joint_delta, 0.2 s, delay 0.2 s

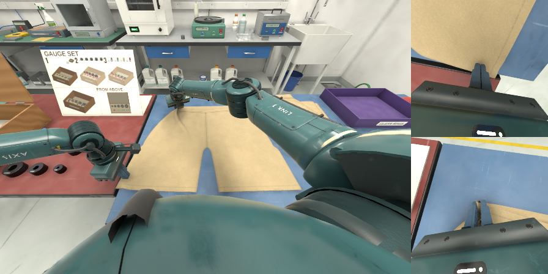R joints 81 5 -104 33 -104 44 -144, 739 -115 18, 57 2 -82, 6 -100 2, 8. L joints 96 39 -116 110 -94 67 -41, 412 155 16, 0 0 -100, -93 37 0, 0. Torso joints 347. Base. Head -22 49. Camera 101 -29 472, 61 -24 -75, -37 -93 0

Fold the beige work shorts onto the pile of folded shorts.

R497502502496503499494498 L501495497493503497497505 T501 B500500500
